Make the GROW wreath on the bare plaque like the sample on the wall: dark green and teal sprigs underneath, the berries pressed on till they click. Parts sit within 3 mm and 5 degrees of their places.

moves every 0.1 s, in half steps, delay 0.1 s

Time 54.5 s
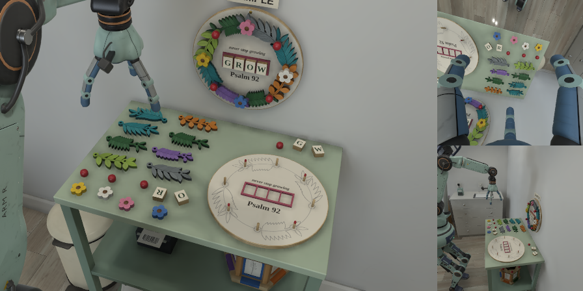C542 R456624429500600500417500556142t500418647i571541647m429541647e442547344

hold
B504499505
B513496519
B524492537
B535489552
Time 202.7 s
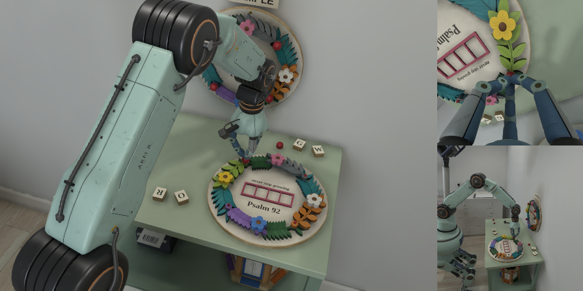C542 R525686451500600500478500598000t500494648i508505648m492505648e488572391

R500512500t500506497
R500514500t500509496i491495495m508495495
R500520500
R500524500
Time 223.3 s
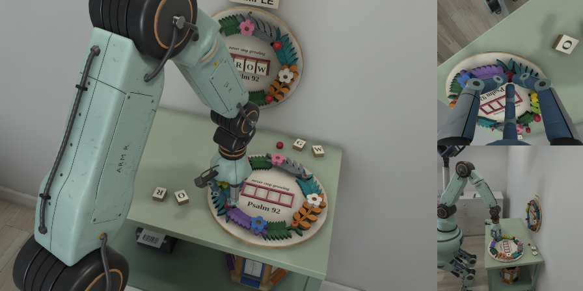C542 R512686413500600500478500598010t500487646i511506646m489506645e479554372

R410482530
R399490533
R394494534
R394498534
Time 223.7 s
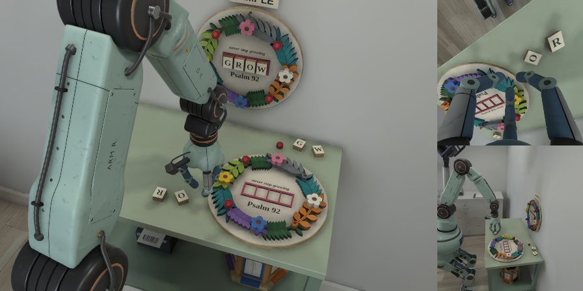C542 R495682418501600500478500598025t500479647i518510647m482510646e470551370

R391500535
R391502535
R391504535
R391506535
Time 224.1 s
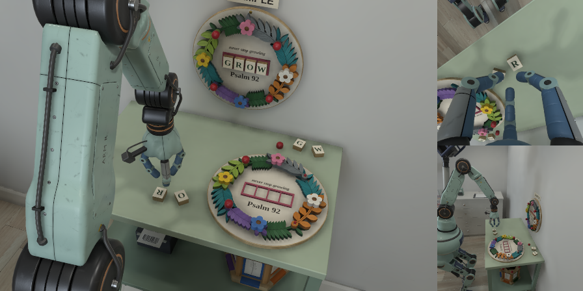C542 R471682425501600500478501598026t500479647i518510647m481510646e463550373

R393508536
R394510534
R394512534
R394514534
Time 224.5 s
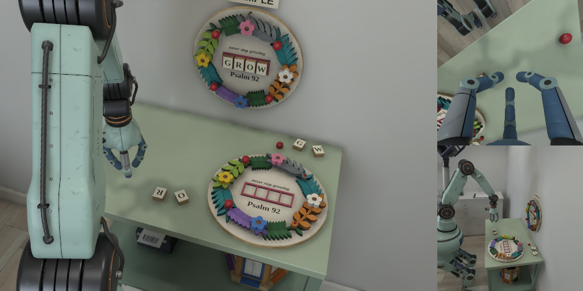C542 R447683433501600500478501598026t500479647i518510647m481510646e455553378

R398518535
R406524532
R425528524
R454528513
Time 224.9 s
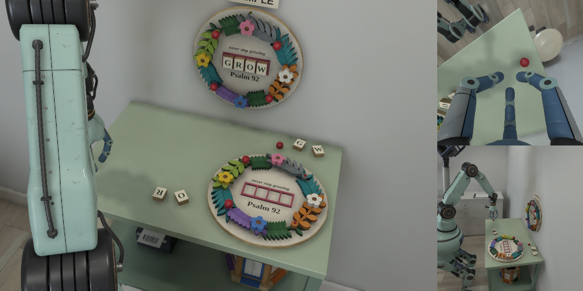C542 R424687440501600500478501598026t500479647i518510647m481510646e445559387

R478522506
hold
hold
hold
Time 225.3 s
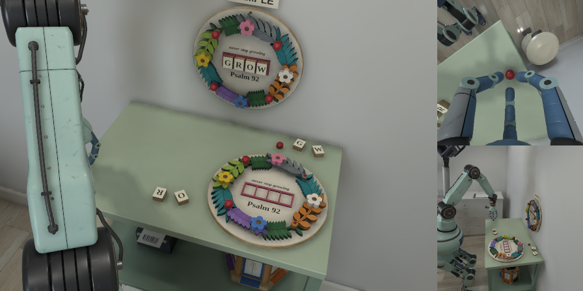C542 R418692442501600500478500598026t500479647i518510647m481510646e441563390

R502514501
R502528501
R502532501
R500526500
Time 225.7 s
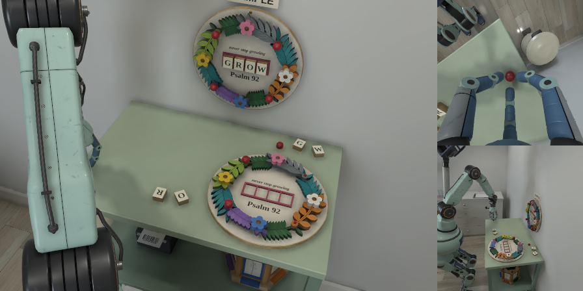C542 R418695442500600500478500598026t500479647i518510647m481510646e441564392

R500516500
hold
R500500500
hold
Rt500505500i496498500m504498500
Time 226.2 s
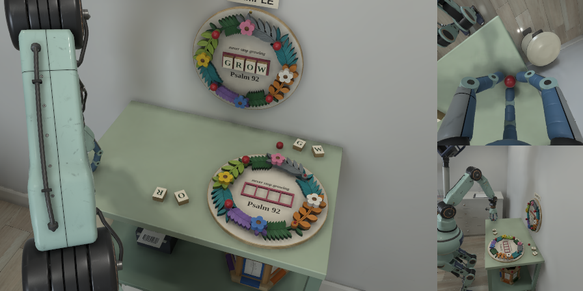C542 R418698442500600500478500598026t500479647i518510647m481510646e440566394

hold
Rt500506500i496498500
R500500500t500506500i496498500m504498500
Rt500501500i499500500m501500500
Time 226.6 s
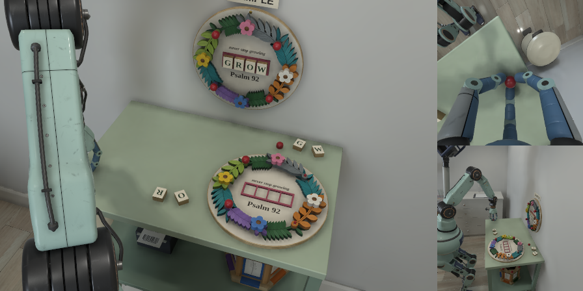C542 R418698442500600500478500598018t500484647i515509647m484509647e440566394

Rt500504498i495497497m505497498
Rt500507496i490494494m510494495
Rt500510495i487492493m513492493
R500498500
R504482500i489493494
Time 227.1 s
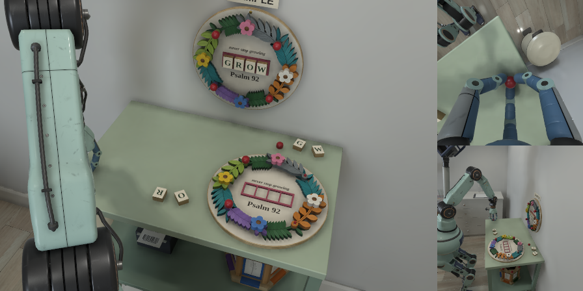C542 R418698442500600500478500598015t500485647i514508646m486509646e440566394

R514466499m511493493
R549462498
R584466497
R605474497
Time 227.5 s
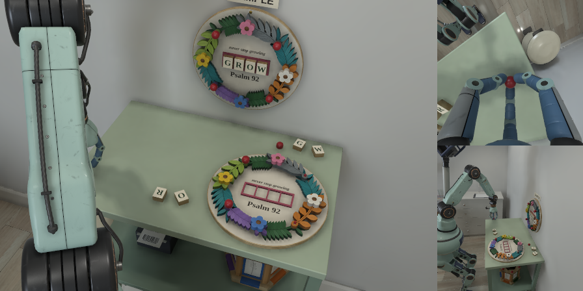C542 R423692442500600500478500598015t500485647i514508646m486508646e444562390

R614478497
R619482496
R621486497
R619490496
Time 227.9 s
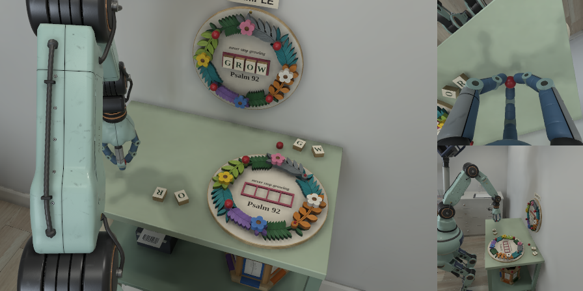C542 R448687441500600500478500598015t500485647i514508646m486508646e455558385

R618490495
R619490496
R621492497
R619494496
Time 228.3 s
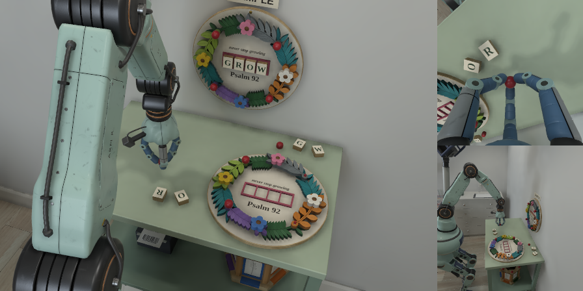C542 R474685441499600500478500598015t500485647i514508646m486508646e465557383

R617494497
R619496496
R619496496
R618498498
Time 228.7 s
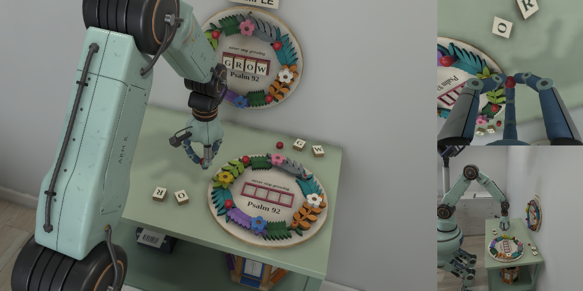C542 R501684440499600500478500598015t500485647i514508646m486508646e475560383

R617498497
R617500497
R619500496
R619502496t500509495i488494494m510493495
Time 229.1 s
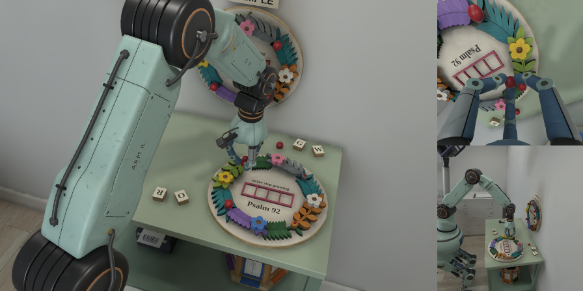C542 R527683439499600500478500598015t500485647i514508646m486508646e487566385

R619504496
R612508496
R602512498
R574518498
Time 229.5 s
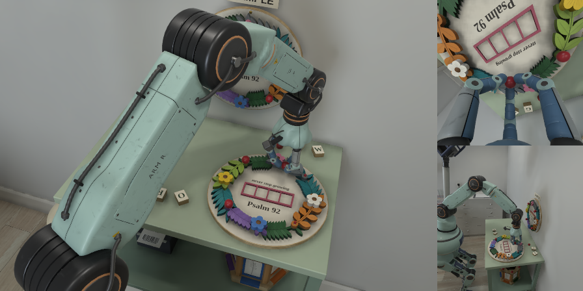C542 R553684439499600500478500598015t500485646i513508646m485508646e501576386

R542520498
R519512499
hold
hold
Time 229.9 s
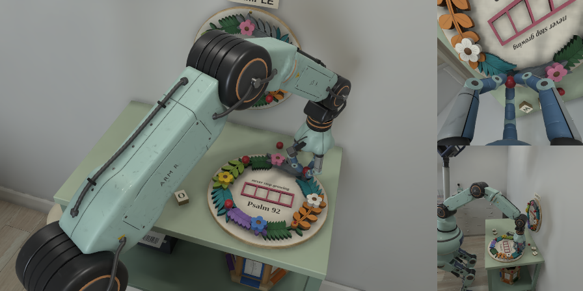C542 R564688438500600500478500598015t500485646i513508646m485508646e507583387

hold
hold
R497502501
R496504503
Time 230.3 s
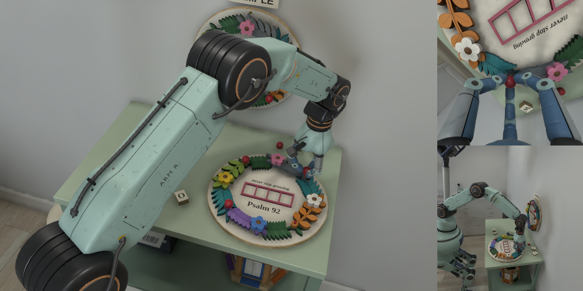C542 R564688438500600500478500598015t500485646i513508646m485508646e507583387

R499506502
R500508500
R500508500i490493494m512493494
R500508500
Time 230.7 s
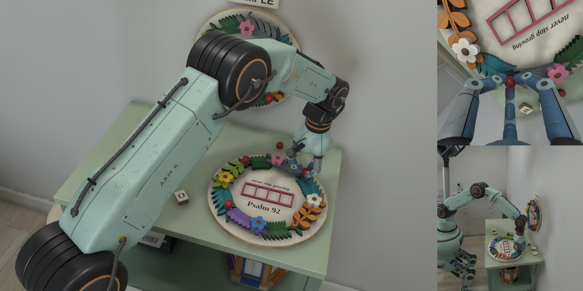C542 R564689439500600500478500598015t500485646i513508646m485508646e507584387

R500508500
R500508500
hold
hold
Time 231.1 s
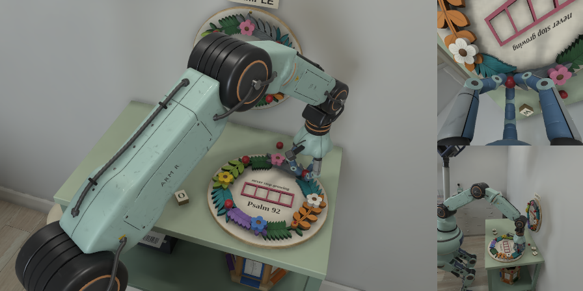C542 R564691439500600500478500598015t500485646i513508646m486508646e508585388

hold
Rt500505498i495497497m506496497
Rt500501500i499500500m501500500
Rt500498500i502501500m498501500
Rt500496500i503502500m496502500
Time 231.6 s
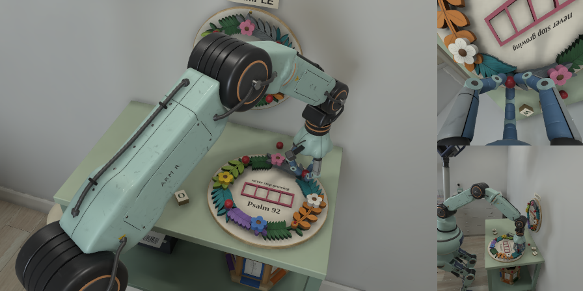C542 R564691439500600500478500598016t500484646i514508646m485509646e508585388

Rt500492500i506503500m494503500
Ri506503500m494504500
Rm497502500
hold
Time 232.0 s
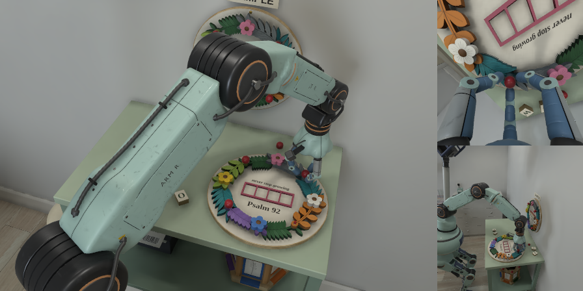C542 R564691439500600500478500598029t500477647i519511646m480511646e508585388

hold
hold
R500496500
R500488500
R500480500
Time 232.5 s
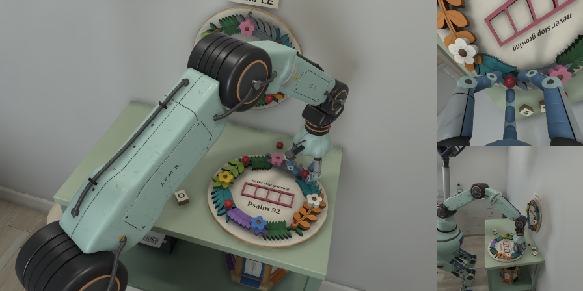C542 R564690439500600500478500598032t500476647i521512646m479512646e508584388

R502478501
R502482501
hold
hold
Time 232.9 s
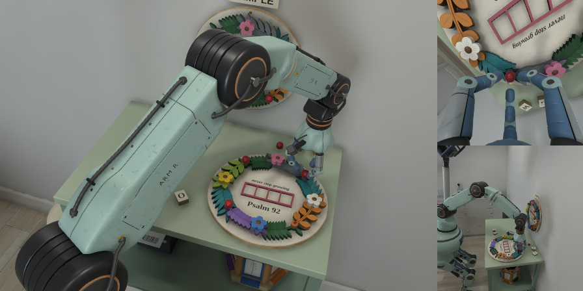C542 R564686439500600500478500598032t500476647i521512646m479512646e507583387

hold
Rt500505500i497498500m504498500
hold
Rt500505500i497498500m504498500
Rt500505500i496498500m504498500
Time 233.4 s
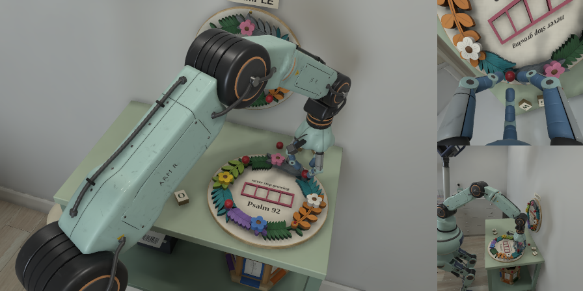C542 R564686439500600500478500598027t500479647i519511646m481511646e507583387

Rt500505500m504498500
Rt500505500i496498500m504498500
Rt500505500i496498500m504497500
Rt500505500i496498500m504497500
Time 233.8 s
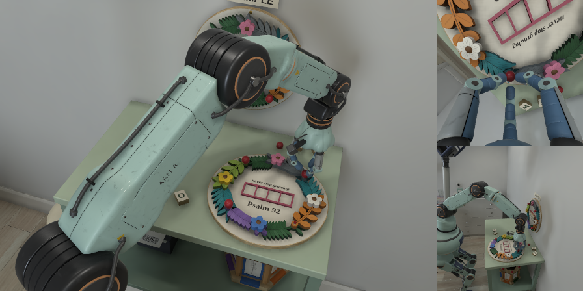C542 R564686439500600500478500598017t500485647i516509646m485509646e507583387

Rt500505500i496498500m504497500
Rt500505500i496498500m504498500
Rt500505500i496498500m504498500
Rt500505500i496497500m504498500
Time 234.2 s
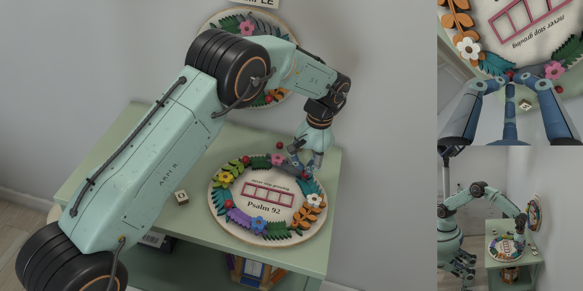C542 R564686439500600500478500598007t500491647i511507646m489506647e507583387

Ri496497500m504497500
Ri496497500m505497500
Ri495497499
Rt500504498i497498498m504497497
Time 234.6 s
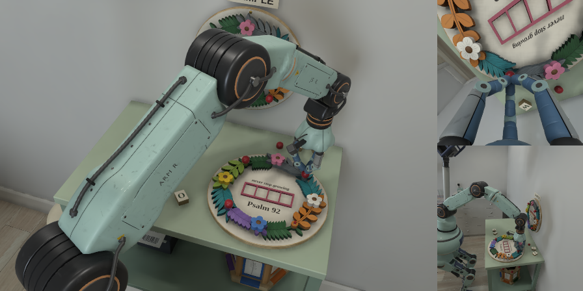C542 R564686439500600500478500598001t500494648i508505647m492505648e507583387

R500504500t500506497i495497497m506496496
R500508500i495497497m506496496
R500512500
R500516500t500509496i492495495m509494495
